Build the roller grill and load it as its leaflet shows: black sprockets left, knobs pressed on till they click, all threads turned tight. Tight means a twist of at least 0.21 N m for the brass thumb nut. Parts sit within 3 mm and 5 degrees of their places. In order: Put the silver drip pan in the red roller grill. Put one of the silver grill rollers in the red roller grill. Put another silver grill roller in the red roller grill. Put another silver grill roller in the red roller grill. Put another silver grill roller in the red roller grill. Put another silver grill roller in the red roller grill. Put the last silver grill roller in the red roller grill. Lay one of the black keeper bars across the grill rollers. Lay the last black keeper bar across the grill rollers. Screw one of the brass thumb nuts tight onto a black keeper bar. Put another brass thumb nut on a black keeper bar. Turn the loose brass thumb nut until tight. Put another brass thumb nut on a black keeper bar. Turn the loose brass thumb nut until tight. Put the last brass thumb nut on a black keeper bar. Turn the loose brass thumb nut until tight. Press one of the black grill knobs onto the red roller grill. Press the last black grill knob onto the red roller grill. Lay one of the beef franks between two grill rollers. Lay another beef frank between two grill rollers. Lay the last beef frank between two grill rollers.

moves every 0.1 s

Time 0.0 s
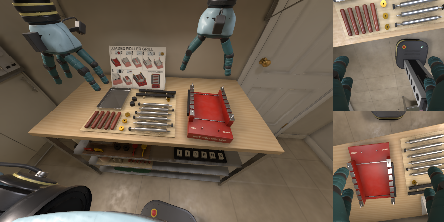C546 R530536335500600500403500526112t519434631i519566631m481566631r481434631e560504268 L437541324500600500597500474111t519566631i519434631m481434631r481566631e393509266 E515546

R501500498 L501499498
R501497498 L501496498
R501490498e499492501 L501489498e501490501
R501481498e499483501 L501481499e501481501
R501474498e499476501 L501474499e500474501
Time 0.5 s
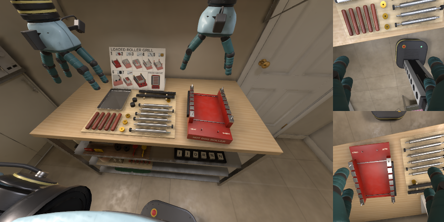C546 R530536335500600500403500526112t519434631i519566631m481566631r481434631e560505268 L437541324500600500597500474111t519566631i519434631m481434631r481566631e393510266 E515546

R501474498e499475501 L501474498e500474501
R501479498e500479501 L501479498e499478501
Re500487501
hold
R501499499
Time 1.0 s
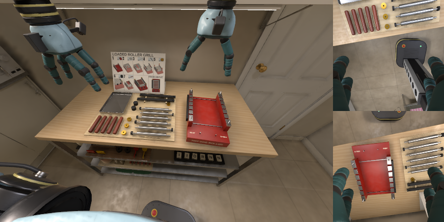C546 R530537335500600500403500526112t519434631i519566631m481566631r481434631e560503268 L437542324500600500597500474111t519566631i519434631m481434631r481566631e393509266 E515546

hold
hold
hold
hold
B501506504
B503514510
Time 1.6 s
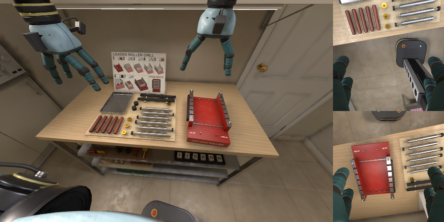C546 R530536336500600500403500526112t519434631i519566631m481566631r481434631e559504268 L437541324500600500597500474111t519566631i519434631m481434631r481566631e393509266 E515546

B506525517
B507534524
B509543530
B510549534
B511554538
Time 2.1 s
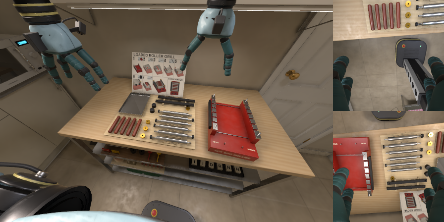C546 R530536335500600500403500526112t519434631i519566631m481566631r481434631e562504266 L437541324500600500597500474111t519566631i519434631m481434631r481566631e396509266 E515546

L499499498 B511558541
B511560542
B511561542
B511559541
B511556539
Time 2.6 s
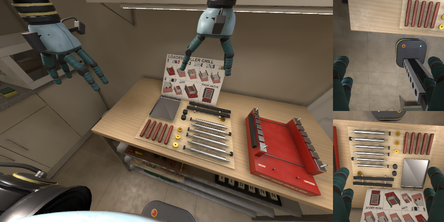C546 R530536335500600500403501526112t519434631i519566631m481566631r481434631e563503265 L437542324500600500597499474111t519566631i519434631m481434631r481566631e397509265 E515546

B510551536
B509545531
B508536526
B506527519
B504518513
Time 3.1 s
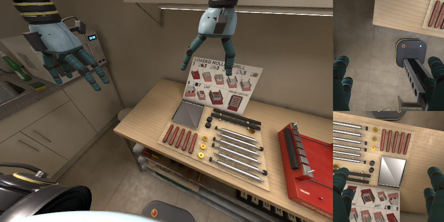C546 R531536335501600500403501526112t519434631i519566631m481566631r481434631e563503266 L438542324500600500597499474111t519566631i519434631m481434631r481566631e396508265 E515546

B502509506
hold
hold
hold
hold
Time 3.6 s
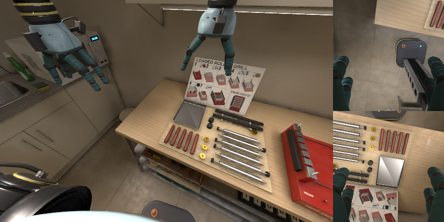C546 R530536335500600500403500526112t519434631i519566631m481566631r481434631e559503268 L437541324500600500597500474111t519566631i519434631m481434631r481566631e393509266 E515546

hold
E493500
E471500
E438500
E405500
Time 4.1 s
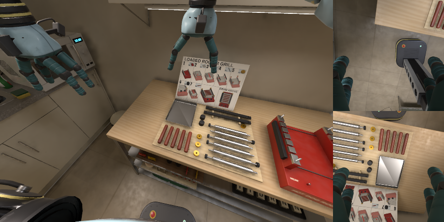C546 R515536339500600500401500512112t519434631i519566631m481566631r481434631e554503276 L425541315500600500599500488111t519566631i519434631m481434631r481566631e389509251 E507546

E382500
E375500
E387500
E416500
hold
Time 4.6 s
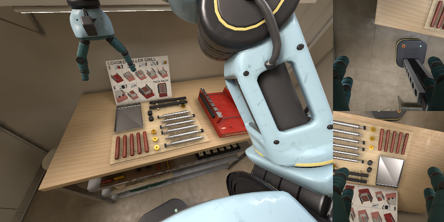C546 R455536330500600500410500457112t519434631i519566631m481566631r481434631e521504298 L391541261500600500590500543111t519566631i519434631m481434631r481566631e396509188 E474546

hold
hold
hold
hold
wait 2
R501512501500494500500t500511500i500490500m500490500r500510500
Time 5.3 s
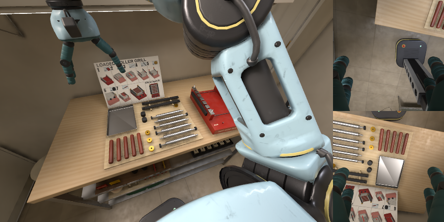C546 R450536328500600500412500453112t519434631i519566631m481566631r481434631e518504299 L390541256500600500588500547111t519566631i519434631m481434631r481566631e398509183 E472546

R500526503500487500500t500512500i500488500m500488500r500512500
R498547505500477500500t500511500i500489500m500489500r500511500
R496562507500470500500t500510499i500490499m500490499r500510499
R494572508500465501500t500511500i500489500m500489500r500511500
R494577508500462501500t500511500i500489500m500489500r500511500
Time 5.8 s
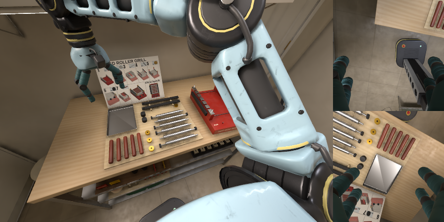C546 R448556330501600500432500427083t519452631i519550631m481550631r481450631e520507306 L390541256500600500588500547111t519566631i519434631m481434631r481566631e398509183 E472546

R494578508500461501500t500512500i500488500m500488500r500512500
R494579508500461501500t500512500i500489500m500489500r500511500
R494579509501462501500t500512500i500489500m500489500r500511500
R494579509501462501500t500512500i500489500m500489500r500511500e487537515
R494577509501461501500t500512500i500488500m500488500r500512500
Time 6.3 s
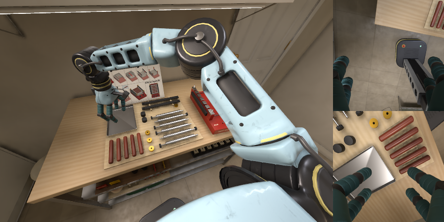C546 R445591334500600500483500401049t519469631i519534631m481534631r481466631e518521315 L390541256500600500588500547111t519566631i519434631m481434631r481566631e398509183 E472546

R494573508500462501500t500512500i500488500m500488500r500512500
R496561506500467501500t500512500i500487500m500487500r500513500
R497546505501475501500t500506500i500487500m500487500r500513500
R499526503501485501500t500505500i500494500m500494500r500506500
R500511501501493501500t500501499i500497499m500497499r500503499
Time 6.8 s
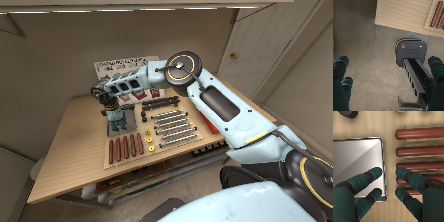C546 R443615337500600499528499404018t519484631i519518632m481518632r481482632e513536318 L390541256500600500588500547111t519566631i519434631m481434631r481566631e398509183 E472546

Rt500505499i500494498m500494498r500506498
Rt500501500i500497500m500497500r500503500
Ri500498500m500498500r500502500
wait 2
R502499500
R503498500
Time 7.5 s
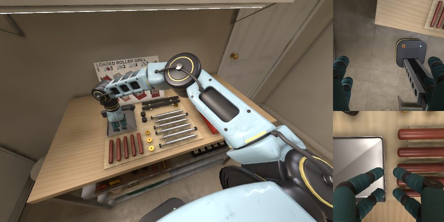C546 R442616337500600500530500405013t519486631i519514631m481514631r481486631e513536318 L390541256500600500588500547111t519566631i519434631m481434631r481566631e398509183 E472546

hold
hold
hold
R497511502
R494523504501500499500
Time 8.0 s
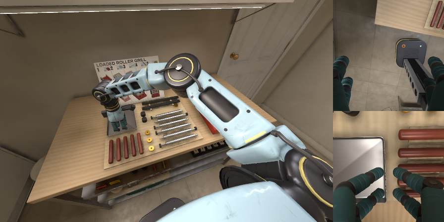C546 R442617338500600500530500405013t519486631i519514631m481514631r481486631e513536318 L390541256500600500588500547111t519566631i519434631m481434631r481566631e398509183 E472546

R494532504
R497532503
R500529501e496524500
R501524500
R502516500
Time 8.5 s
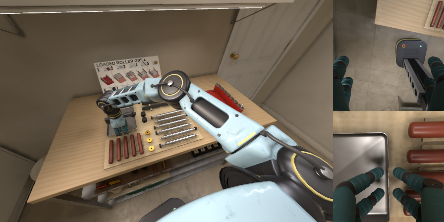C546 R441630339501600500530500405013t519486631i519514631m481514631r481486631e509547317 L390541256500600500588500547111t519566631i519434631m481434631r481566631e398509183 E472546

hold
hold
hold
Rt500505500i500495500m500495500r500504500
hold
Rt500505500r500504500
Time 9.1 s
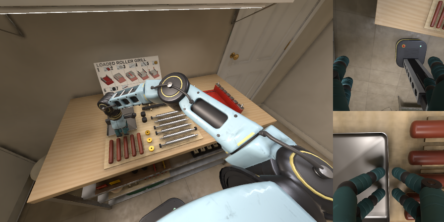C546 R441631339501600501530500405007t519489631i519512631m481512631r481488631e509548317 L390541256500600500588500547111t519566631i519434631m481434631r481566631e398509183 E472546

Rt500505500i500495500m500495500r500505500
Rt500505500i500495500m500495500
Rt500501500i500495500m500495500r500505500
Ri500501500m500501500r500505500
Rt500511495i500487493m500486493r500513494
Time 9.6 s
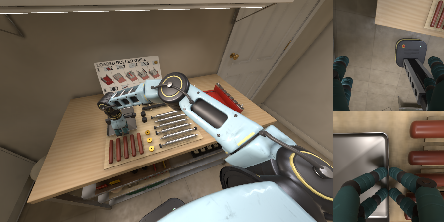C546 R441631339501600501530501405001t519491632i519508632m481509632r481492632e509548317 L390541256500600500588500547111t519566631i519434631m481434631r481566631e398509183 E472546

Rt500520489i500474484m500474484r500525484
Rt500525484i500465474m500465474r500533474
R501499499501500501500t500524485i500466475r500532476
R502498498507500503500t500523486m500466475
R502496498515500505500r500531477e508482504
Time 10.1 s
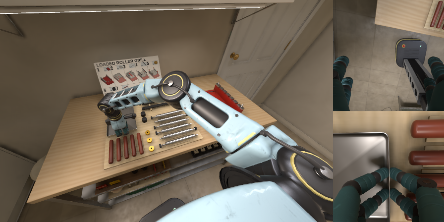C546 R441632339499600505530505405000t519494630i519507630m481507631r481494630e509547317 L390541256500600500588500547111t519566631i519434631m481434631r481566631e398509183 E472546

R503494497523500507500e511478505
R503491497528500509500e510479504
R502484496527500509500e509480502
R503476497522500508500i500468477m500468477r500532476
R510470499515500506500
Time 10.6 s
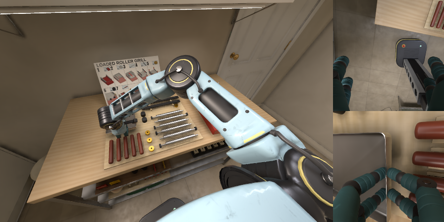C546 R441626338488591539527541413000t519492631i519505629m481505629r481492631e514538319 L390541256500600500588500547111t519566631i519434631m481434631r481566631e398509183 E472546

R521469502510500503500i500470479m500470479r500535474
R538471507
R552474510e546476513
R562478512501501500500e558483516
R565480513e566493517
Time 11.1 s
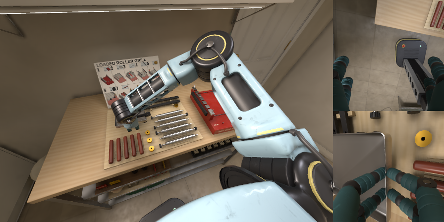C546 R459614342486588545526547416000t519492631i519505629m481505629r481492631e529526323 L390541256500600500588500547111t519566631i519434631m481434631r481566631e398509183 E472546

R566483513e570500514
R565483513500502500500e574508510
R566485512t500525484i500471481m500471481r500535473e576514504
R566485513e578520498
R567486513501501499500e578526491
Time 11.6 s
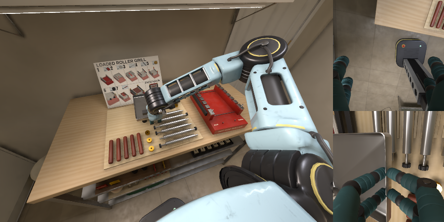C546 R486608347486588544525547415000t519492631i519505629m481505629r481492631e562529326 L390541256500600500588500547111t519566631i519434631m481434631r481566631e398509183 E472546

R567486513e574528483
R567487513e574531474
R567488513501502499500
R567488513
R567488512
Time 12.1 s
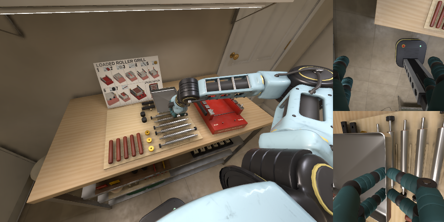C546 R514602353487588545524547415000t519492631i519505629m481505629r481492631e593542314 L390541256500600500588500547111t519566631i519434631m481434631r481566631e397509183 E472546

R567489512
R567490512501501499500
R567490512r500536471
R567490512501502499500
R567491512e518533454
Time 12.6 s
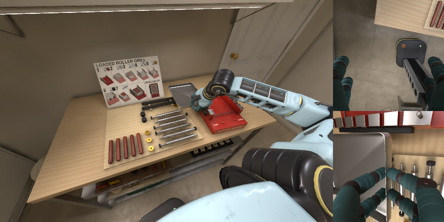C546 R542598359487588545523547415000t519492631i519505629m481505629r481492631e611557293 L390541256500600500588500547111t519566631i519434631m481434631r481566631e397509183 E472546

R567491512e512530459
R567492512t500526483i500472482m500472482e507528464
R567492512
R567494512501501500500
R567494512501502500500e502512479
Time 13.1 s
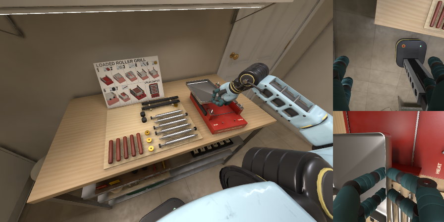C546 R570595365488588545522547415000t519492631i519505629m481505629r481492631e614568278 L390541256500600500588500547111t519566631i519434631m481434631r481566631e397509183 E472546

R567496511e501509483
R564498511e500508489
R554503509501501499500e500505492
R540507506e500503494
R523506502e500502496
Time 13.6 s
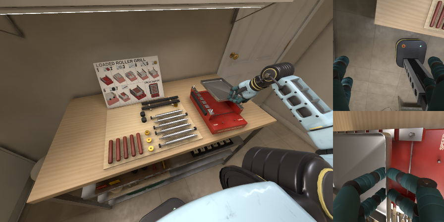C546 R593596369489588545521547414000t519492631i519505629m481505629r481492631e614571273 L390541256500600500588500547111t519566631i519434631m481434631r481566631e397509183 E472546

hold
hold
Ri500472483m500473483r500537470
hold
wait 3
R498497497502500501500
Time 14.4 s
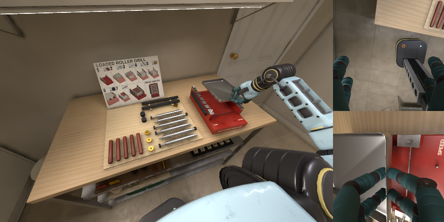C546 R595596369489589545521546414000t519492631i519505629m481505629r481492631e615571273 L390541256500600500588500547111t519566631i519434631m481434631r481566631e397509183 E472546

hold
hold
Rm500473484r500537469
hold
hold
R492500496
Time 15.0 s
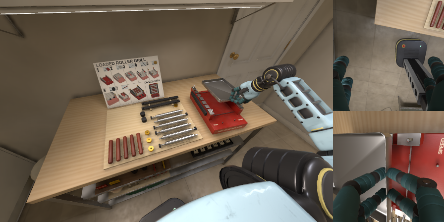C546 R594596369489588546521547414000t519492631i519505629m481505630r481492631e615571272 L390541256500600500588500547111t519566631i519434631m481434631r481566631e397509183 E472546

R485502494
R482507493501500499500
R485512494t500526482i500473484r500537468
R491519496e499505495
R496524497e498507494
